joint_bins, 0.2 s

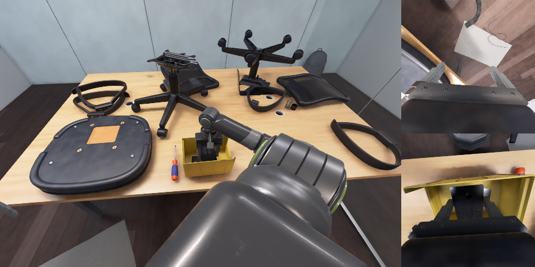R joints 0 47 107 52 -104 57, 372 -432 106, -6 6 -100, 69 72 0, 72. L joints 49 11 68 14 -116 8, 641 234 203, 0 0 -100, 0 100 0, 110. Torso joints 760. Camera 108 -63 722, 44 -53 -73, -76 -65 0

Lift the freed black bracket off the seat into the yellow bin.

124 113 118 106 138 115 144 128 128 128 128 128 128 255 128
